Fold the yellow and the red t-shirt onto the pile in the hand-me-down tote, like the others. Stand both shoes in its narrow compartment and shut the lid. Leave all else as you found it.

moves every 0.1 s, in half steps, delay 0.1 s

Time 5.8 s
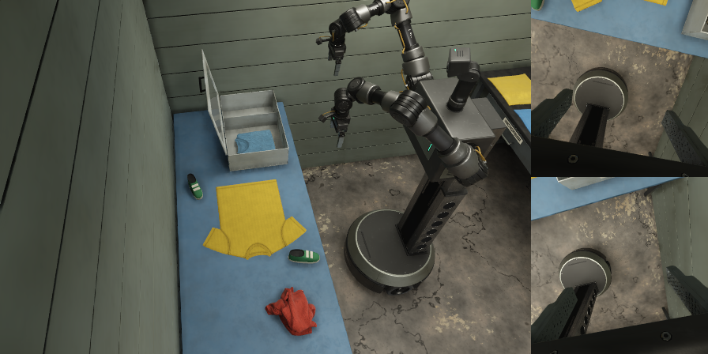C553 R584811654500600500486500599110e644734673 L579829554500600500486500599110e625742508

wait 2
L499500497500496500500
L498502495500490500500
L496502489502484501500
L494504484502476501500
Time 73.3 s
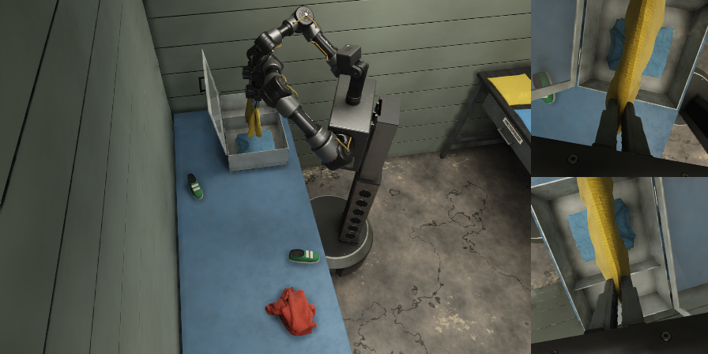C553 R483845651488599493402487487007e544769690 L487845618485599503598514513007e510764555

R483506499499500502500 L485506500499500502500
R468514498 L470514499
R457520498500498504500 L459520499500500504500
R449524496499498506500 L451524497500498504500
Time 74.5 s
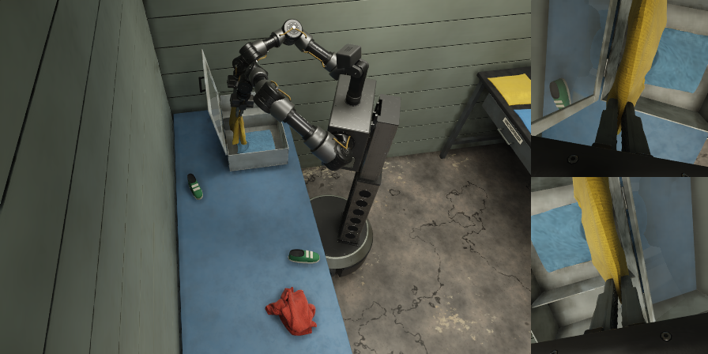C553 R460860649480598491403479484007e530782681 L465860617478598502596521515007e503777559

R471542496498500504500 L469540495e490524507
R475540497500500504500 L475540497500500504500
R480540500 L481540498
R488538497498502504500 L490538498
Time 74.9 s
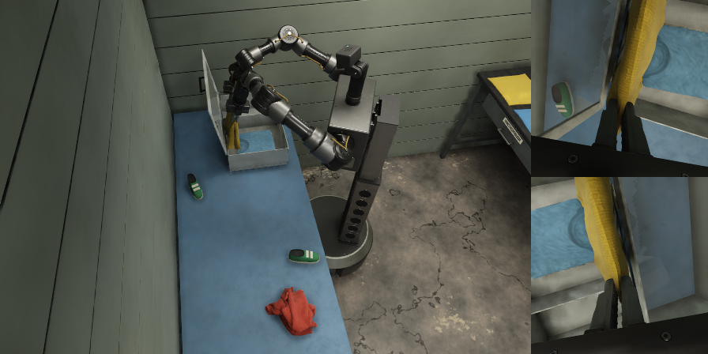C553 R455868648478597491404477484007e526789679 L460868616476597501596523516007e501782561

R495538497e493518506 L495538497499500502500
R500536500499500502500 L500538500
R504536502 L504536502
R505532503 L504532500
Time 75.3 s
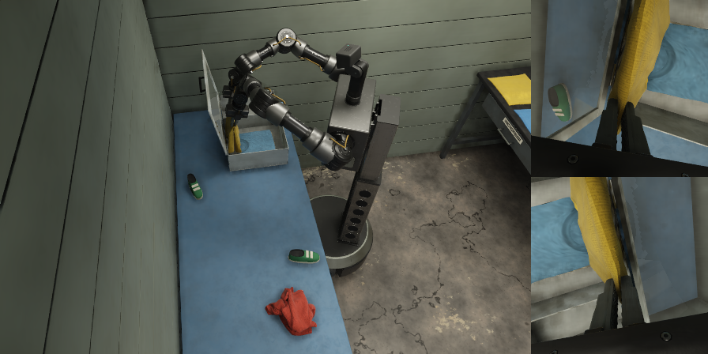C553 R454876648477597491404476485007e525792680 L459876616476597501596524516007e498787562

R506526501 L504524500
R511518501500500504500 L511518501500502504500
R517512501499500506500 L519512502499502506500
R527506504498500508500 L529506504498500508500
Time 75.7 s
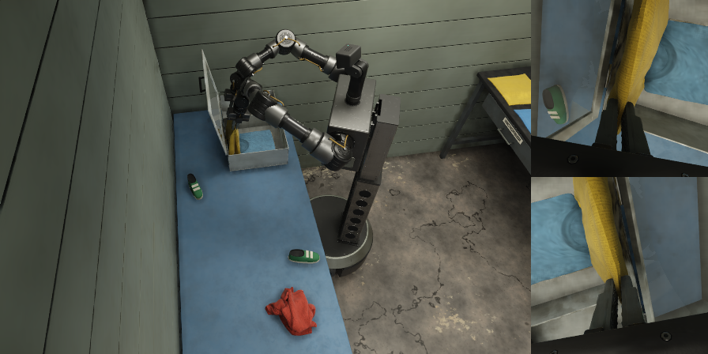C553 R456880648475596491405474485007e526795684 L461880616473596501595526515007e498788562

R535504505498500508500 L537504506498500508500
R541504506498500508500 L541504506498500508500
R543504507499500506500 L541506506499500506500e512490512
R543506507497500505500 L543506507499500506500
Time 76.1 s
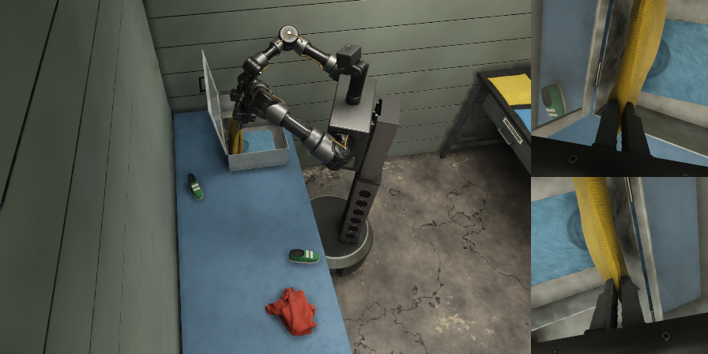C553 R464881649470595490406469485007e530794692 L468881618469595500594531515007e499787563

R541506506497500505500 L542508504497500505500
R540510505499500506500 L540508505497500505500
R535512505499500506500 L535512505497500505500
R533514504 L531514504499500506500
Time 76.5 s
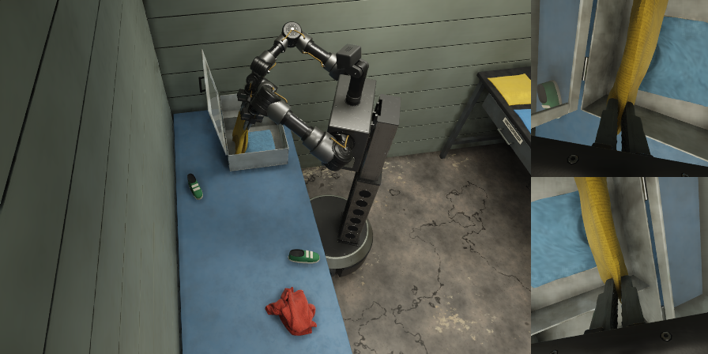C553 R471883650466593489408465485007e534795699 L476883619465594499593535515007e501787567

R531516505498500504500e514502522 L531516504499500506500
R531518504499500506500 L531518504
R531520505 L532520506498500504500
R531522505500500504500 L531522505499500506500
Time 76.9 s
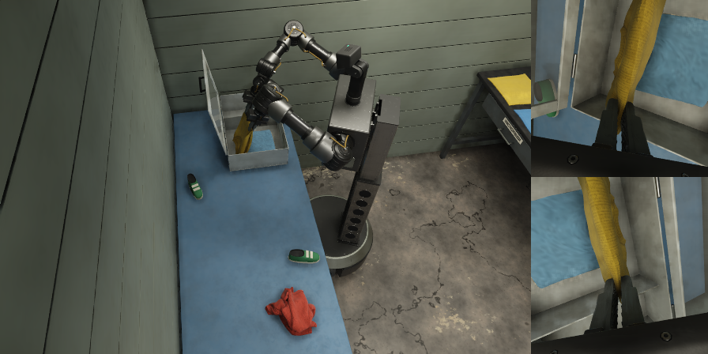C553 R477887651463592489409462485007e537796703 L482887619462592499591538515007e503788570

R529522504498500504500 L531522505499500506500
R527522504497500505500 L527522504499500506500
R523520502 L523520502
R519516502500500504500 L517516501e498522510
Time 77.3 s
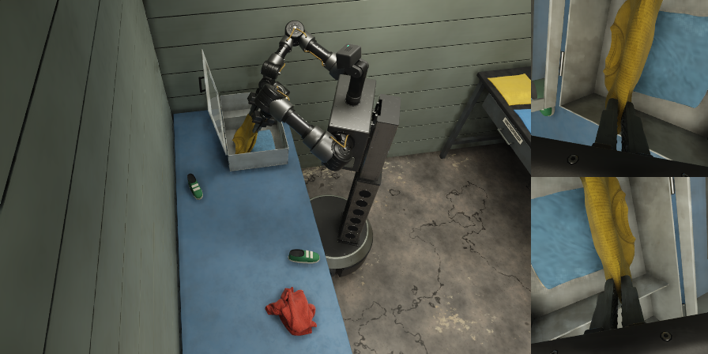C553 R483891652460591488410459486007e539799707 L488891620458591499590542515007e505791575

R513510501 L511510501499500502500e492522503
L504504500
hold
hold
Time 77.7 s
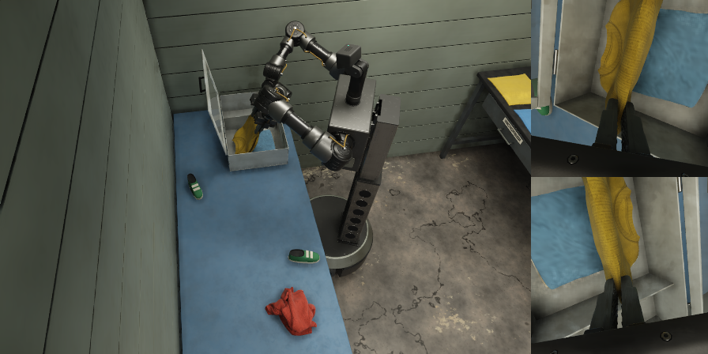C553 R484892652459590488411458485007e539800708 L489892620458591498589542515007e504794575

hold
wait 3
R504502500 L504502500
R508506502 L509506500
R514514502499502497500 L515514500501502498500
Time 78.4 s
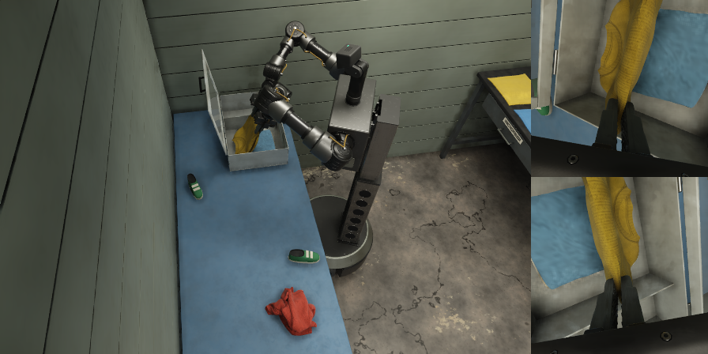C553 R485893652459591488411458485007e539801709 L490893620458591498589542515007e504794576

R517518501500502496500 L519518502
R521522503 L521524503500500496500
R523524502502500496500 L523526502500500496500
R525528503500500496500 L525528503500500496500
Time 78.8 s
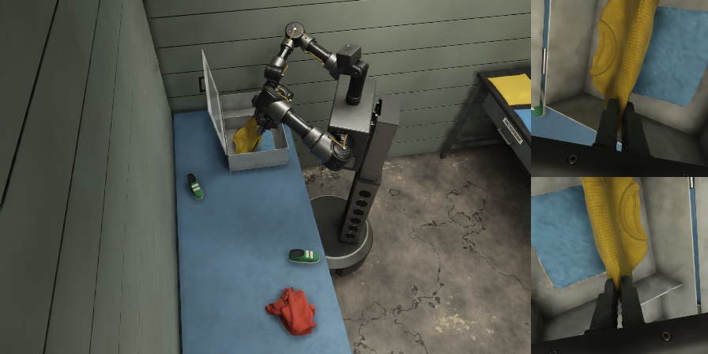C553 R488896653461591488410460486007e539803709 L493897621460591499590540515007e504797577

R525528503500500496500 L525528503502500496500
R524528505500500496500 L522526504502500496500
R522528504502500496500 L523528502501502494500
R521528503503500495500 L523528502
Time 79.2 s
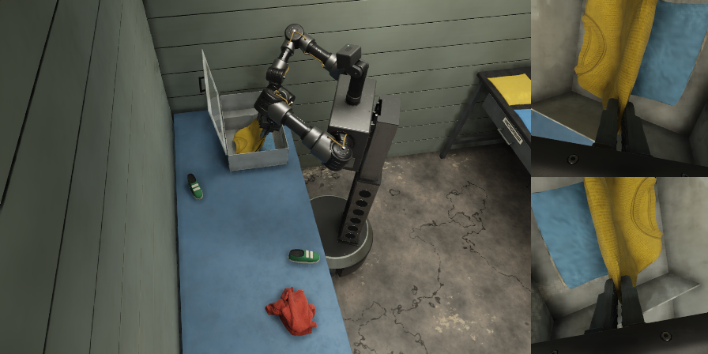C553 R493902654464593489408463486007e539807710 L498902622462593500592537515007e504802579

R520530500501500494500e495514497 L520528500500500496500
R519530502502500492500e494508495 L519530502502500492500
R521530503502500490500 L519530502503500488500
R521530503501500487500 L521532503502500486500e484534488
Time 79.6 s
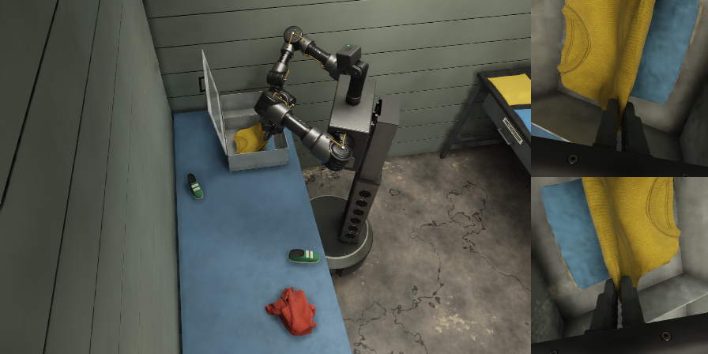C553 R497908654468594490407467485007e538809709 L502908622467594500593533514007e502807579

R521532503502500486500 L521532503502500486500e479546484
R521532503503500484500 L521532503502500486500
R519532502503500484500 L519532502503500484500
R517530501502500486500 L517530501503500484500
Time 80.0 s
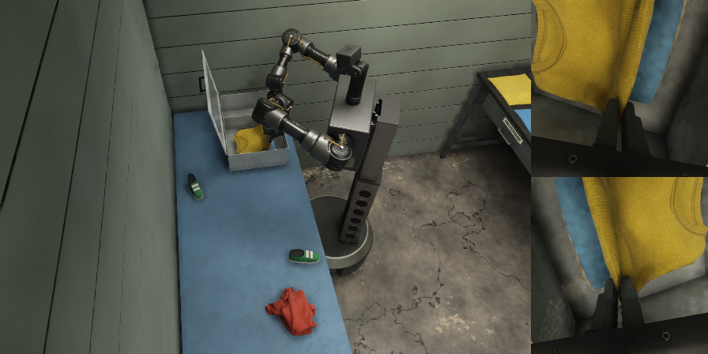C553 R501914655478597491404477485007e535812707 L506914623476597501596523515007e499814576

R514528502502502486500 L514528502504500486500
R511520501502502490500 L510522502502500490500
R506514501501500494500 L506514501
hold
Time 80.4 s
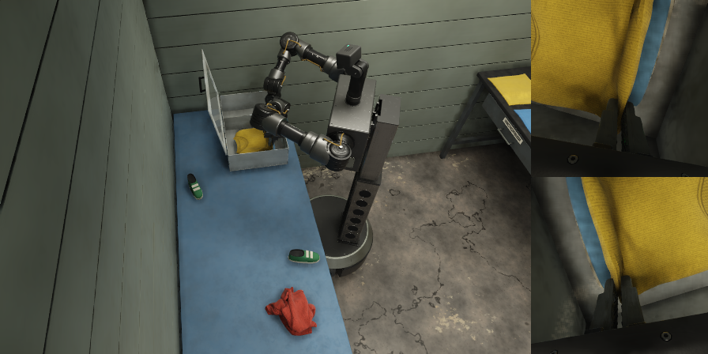C553 R503919655486599493402485485007e534815706 L508920623484599503598515515007e497819574

R502502501501500498500 L504502500501500498500
hold
hold
hold
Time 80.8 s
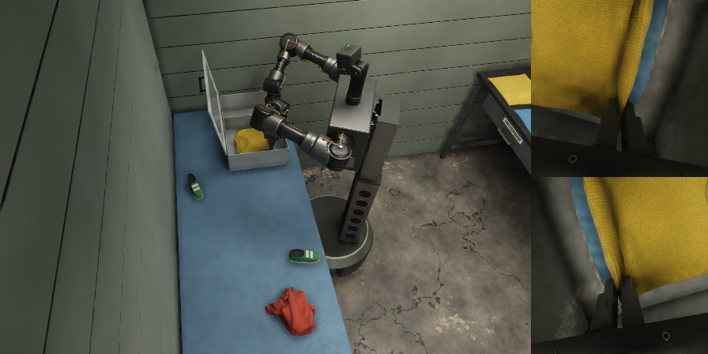C553 R504920655487599493402486485007e533815705 L509920623485599503598514516007e497819574

R500498500500500500507 L500498500500500500507
hold
hold
L500498500500500500497
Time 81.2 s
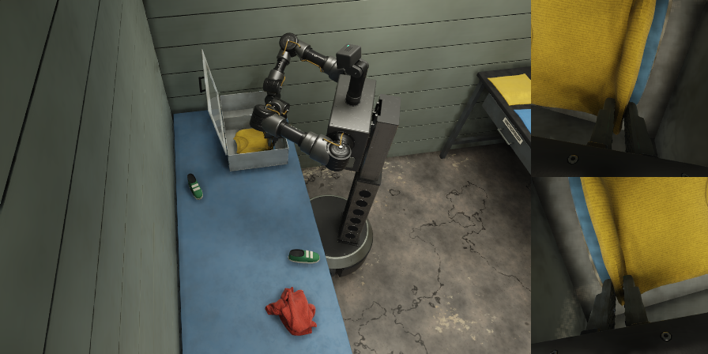C553 R504920655487599493402486485014e533815705 L509920623485599503598514516014e497819574

hold
hold
hold
hold
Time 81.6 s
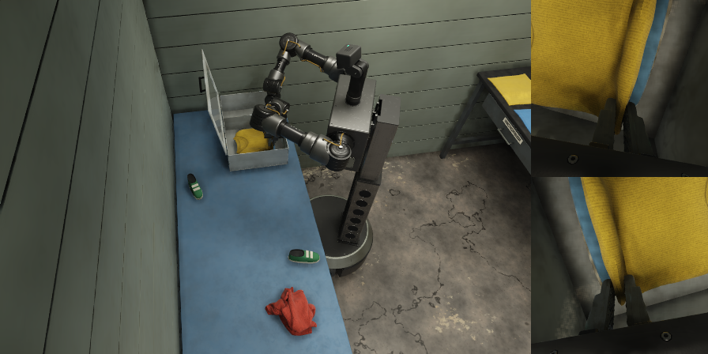C553 R504920655487599493402486485014e533815705 L509920623485599503598514516011e497819574

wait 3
L501500498500500500503
hold
hold
L500500500500500500497
hold
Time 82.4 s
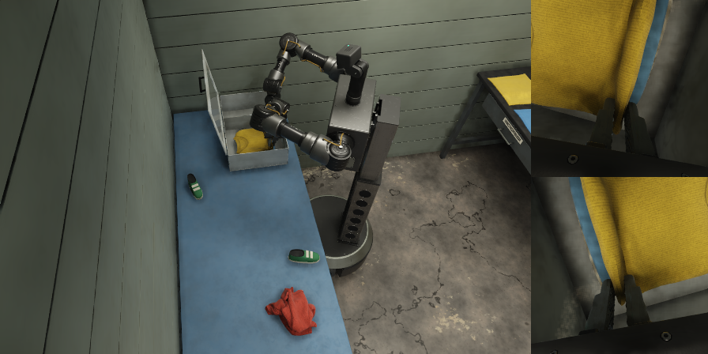C553 R504920655487599493402486485014e533815705 L509920623485599503598514516014e497819574

hold
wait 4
L500500500500500500503
hold
hold
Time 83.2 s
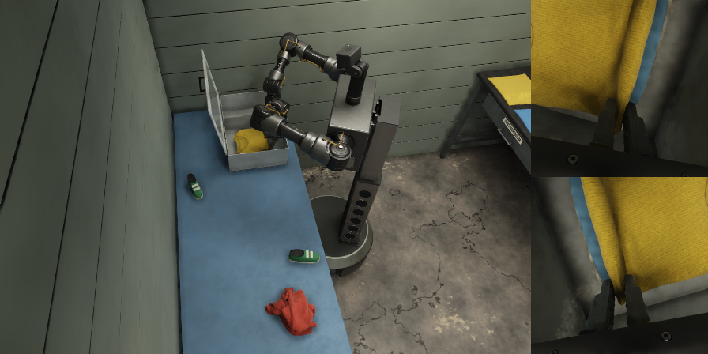C553 R504920655487599493402486485014e533815705 L509920623485599503598514516014e497819574

L500500500500500500497
hold
hold
hold
hold
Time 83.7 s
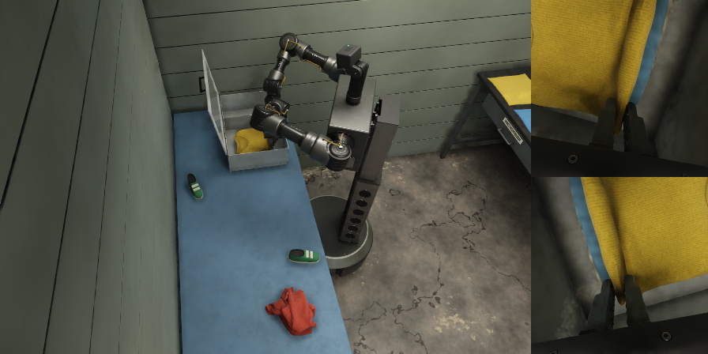C553 R504920655487599493402486485014e533815705 L509920623485599503598514516011e497819574

hold
hold
L501498498500500500503
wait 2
L500500500
L500500500500500500497
hold
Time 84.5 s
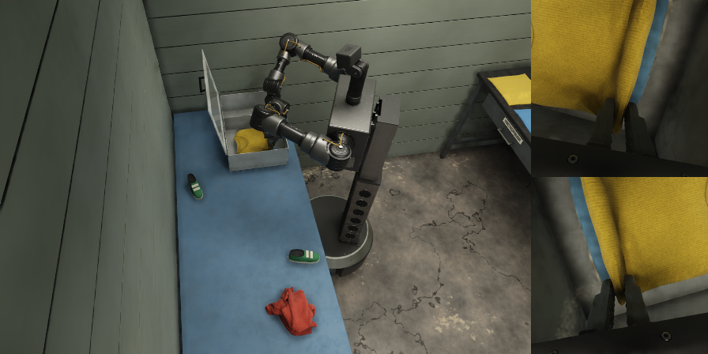C553 R504920655487599493402486485014e533815705 L509920623485599503598514516014e497819574

hold
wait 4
L500500500500500500503
hold
hold
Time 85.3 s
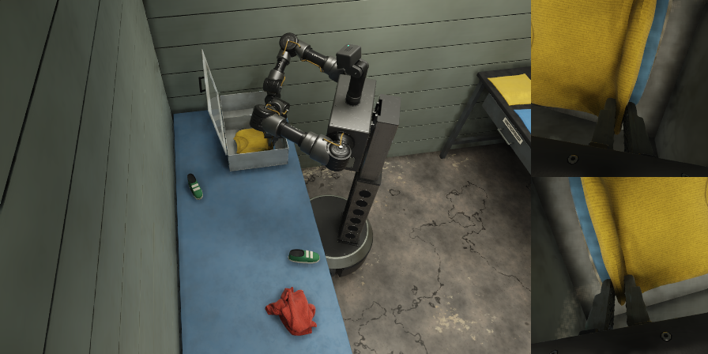C553 R504920655487599493402486485014e533815705 L509920623485599503598514516014e497819574

hold
L500500500500500500497
hold
L500500500500500500496
hold
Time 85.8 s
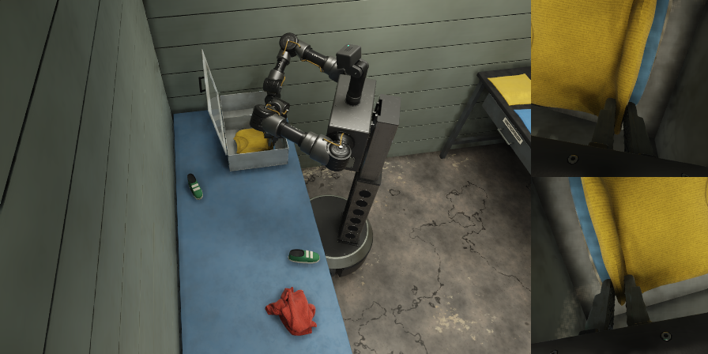C553 R504920655487599493402486485014e533815705 L509920623485599503598514516011e497819574

R500498500500500500513 L500500500500500500516
L501498498
hold
L500498500
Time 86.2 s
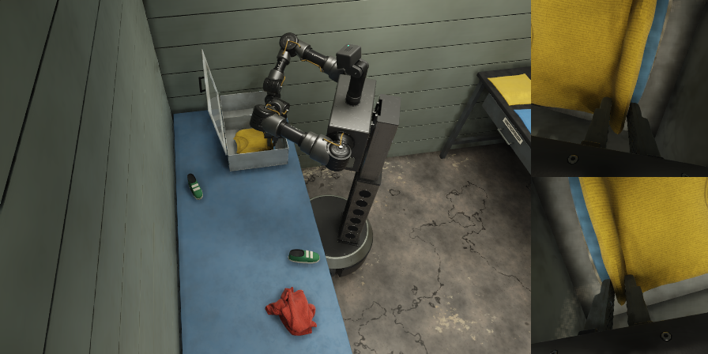C553 R504920655487599493402486485027e533815705 L509920623485599503598514516027e497819574

hold
hold
R500498500500500500513 L500500500500500500513
hold
L501498498
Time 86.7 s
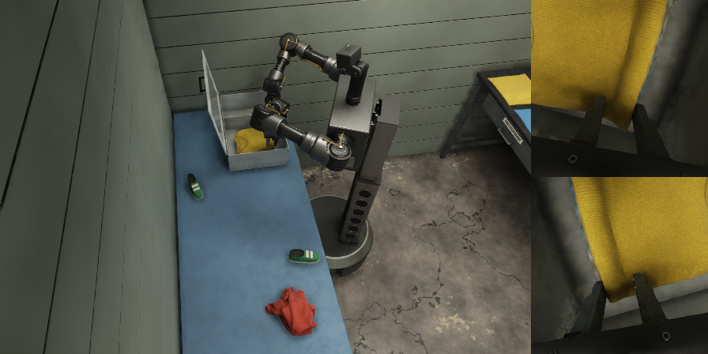C553 R504920655487599493402486485040e533815705 L509920623485599503598514516040e497819574

hold
L500498500
R500498500
hold
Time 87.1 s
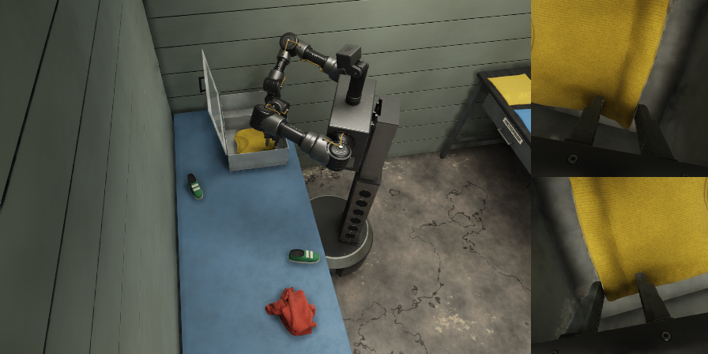C553 R504919655487599493402486485040e533815705 L509919623485599503598514516040e497819574

hold
hold
R503490499 L501488498
R502476501 L501474498501500498500
R502454501499500497500 L501454498500500496500
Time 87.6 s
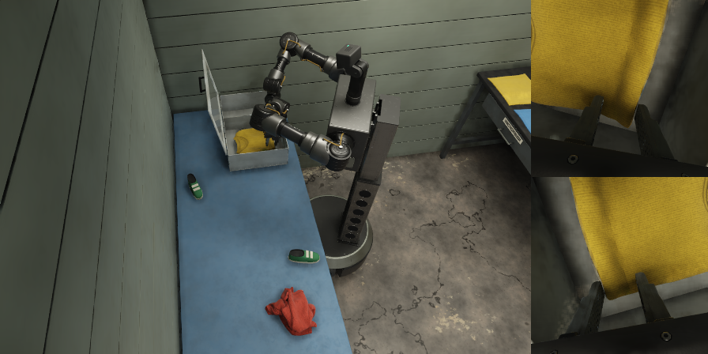C553 R504917655487599493402486485040e534813706 L509917623486599503598514516040e497817574

R501436503500500496500 L501438498500500496500
R501426503501500494500e511440496 L503426497501500494500
R502424501501500494503e513434495 L503424495501502494503
R503432499503500495500e510444492 L502428492501504494500
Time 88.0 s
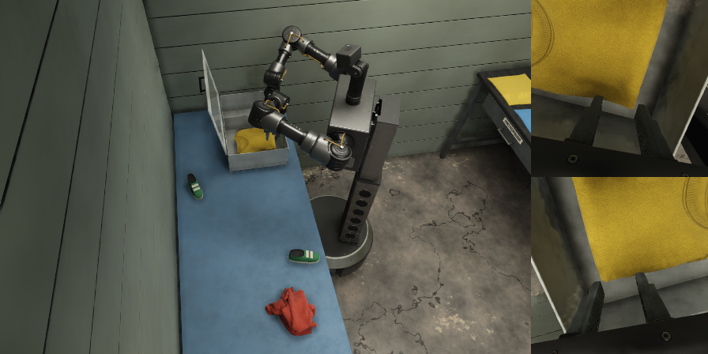C553 R504904656491599493402490485040e536802706 L509904622490599504598510515040e496808570

R500438500503504495505 L499434488498508495505
R498440499502506496500 L497436483497510497500e501446474
R498442499502506496500 L496440476497512497500e499448469
R499444497502506496500 L494438466499512497500
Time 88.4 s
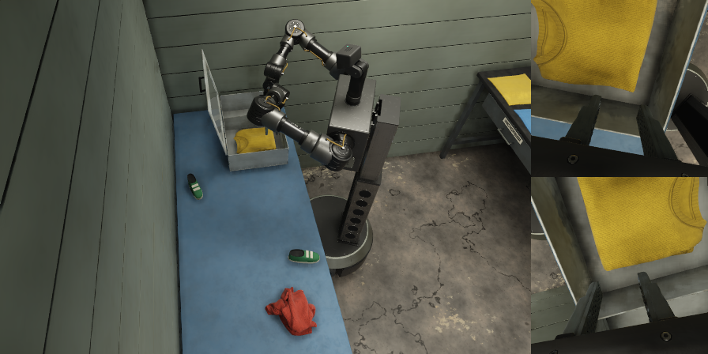C553 R504892656493600494401492488045e539793705 L509891619493600503599507509045e495798564

R498446495503506497504 L492440459499512497504
R496448494503506497500 L489444453497512497500
R494448493502506496500 L487446448497512497500
R494450495502506496500 L483446441497512497500
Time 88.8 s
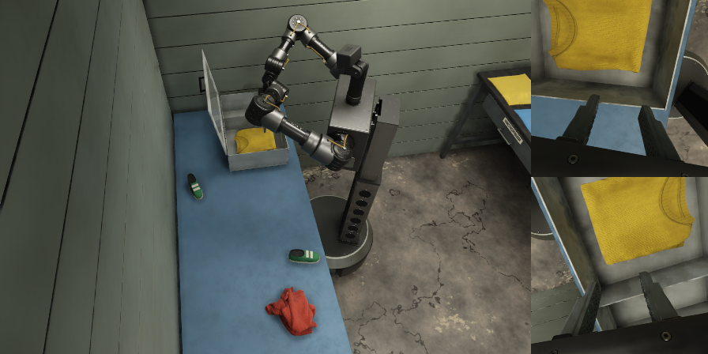C553 R503881655495600496400495492049e541786703 L507879610495600503600505500049e494789553

R494454493502506496504 L482448434499510497504e501448426
R493456490501506498500 L482452425497510497500e504448420
R494460489501506498500 L480454418497512497500
R492462490503506497500 L478458415497512497500
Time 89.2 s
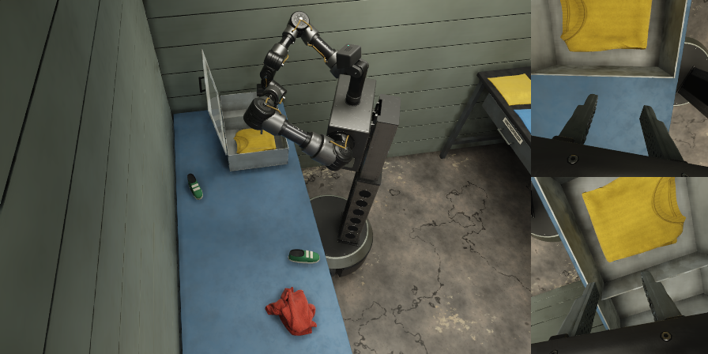C553 R502872653496600497400496496053e542781700 L503870596497600502600503492053e494780537

R492466490503506497505 L475460411499512497505
R491470487503506497500e498474475 L472464403497512497500e511474399
R491474485502506496500 L474466400496512498500e526460402
R491480485502506496500 L475472402496510498500e530464406
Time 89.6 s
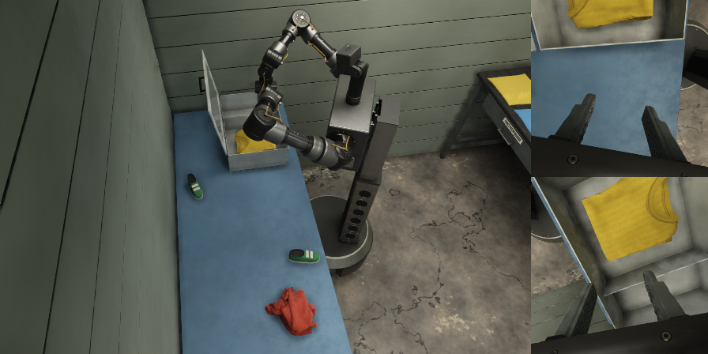C553 R500866651499600499400499500058e541776695 L497862578499600501599501484058e496774518

R492484488501506498500 L478478410498508499500e525480412
R495492491 L482486430499506497500e516494432
R494496495500502500503 L486490454498504499503
L493496477498502499500
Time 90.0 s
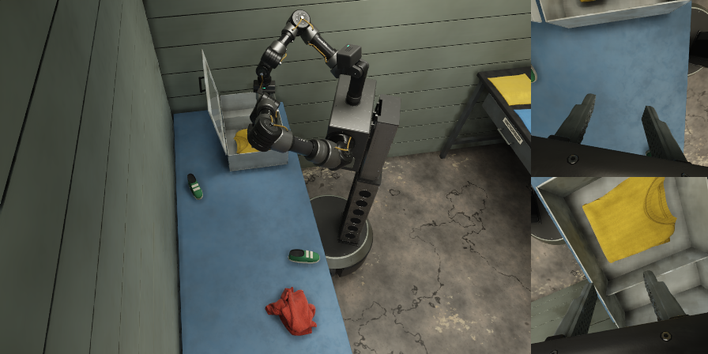C553 R499864648499600500400499503058e540775692 L494859563500600501598500480061e499772503

R499500502 L499498493498502499500
hold
hold
hold
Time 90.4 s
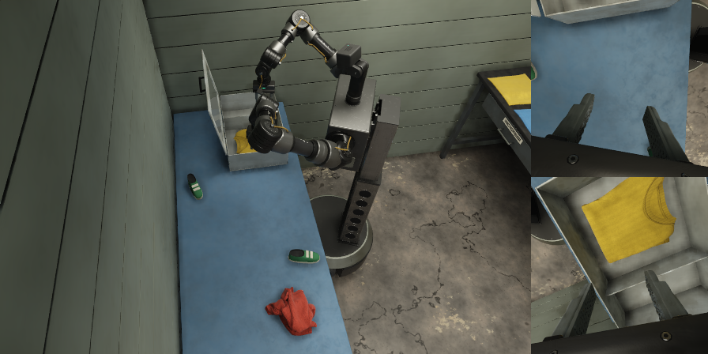C553 R499864649499600500400499503061e540775692 L494859562500600500598500479061e500772502

hold
hold
hold
B500500502
B500500510
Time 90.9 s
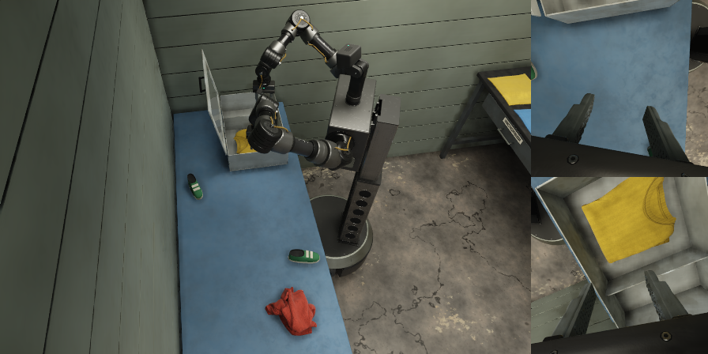C553 R499864649499600500400499503061e540775692 L493859562500600500598500479061e500772502

L500500500 B500500522
R500500496 B500500534
L500500496 B500500545
L500500496 B500500555
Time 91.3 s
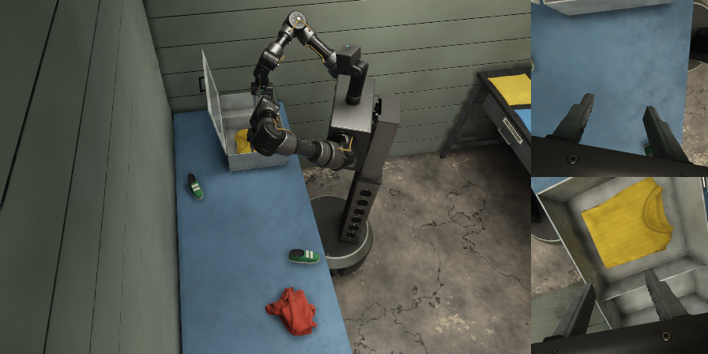C553 R494864641499600499400499496061e531775686 L495859554500600500599500485061e507772493

R499498497 B500500565
L501500498 B500500571
B500500578
R501500498 L502500496 B500500581
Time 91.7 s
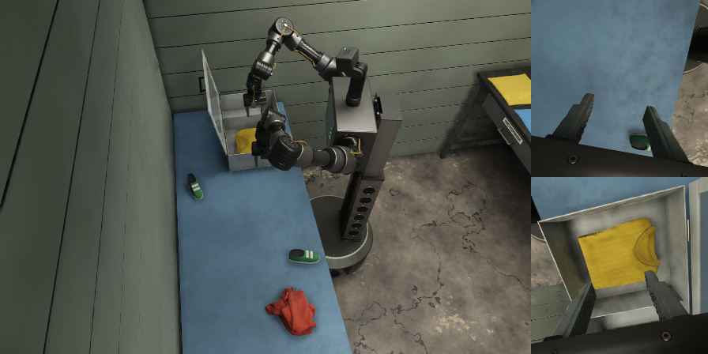C553 R485864618500600499402499478061e512775668 L502859533500600500600500504061e526772475

B500500583
L503500499500498500500 B500500584
B500500584
B500500579
